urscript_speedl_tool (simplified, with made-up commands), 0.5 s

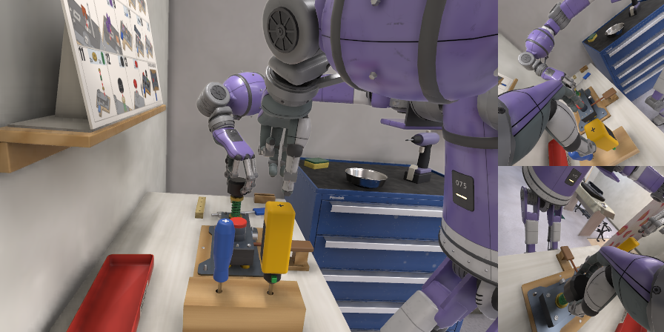R -6 245 721, 0 100 -1, 66 -1 -75, 48, tips 15 15 124, 24 78 126, 6 78 126, -10 43 56. L 63 131 440, 0 100 0, 6 0 -100, 66, tips 15 -6 124, 24 -87 125, 6 -87 125, -10 -40 66. Base. Camera 403, 2 26 96, 100 -9 0

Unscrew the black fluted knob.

right: speedl(in_tool([0.000, -0.002, 0.001, 0.01, 0.00, 1.73]), a=5)
right: rq_move(116)
right: set_thumb([0.000, -0.007, 0.000])
right: set_index([0.000, 0.005, 0.000])
right: set_middle([0.000, 0.007, 0.001])
right: set_ring([0.000, -0.004, 0.008])
left: speedl(in_tool([0.000, 0.000, 0.000, 0.00, 0.00, 0.00]), a=5)
left: rq_move(78)
left: set_thumb([0.000, 0.000, 0.000])
left: set_index([0.000, 0.000, 0.000])
left: set_middle([0.000, 0.000, 0.000])
left: set_ring([0.000, 0.000, 0.000])
set_base([0.000, 0.000, 0.000])
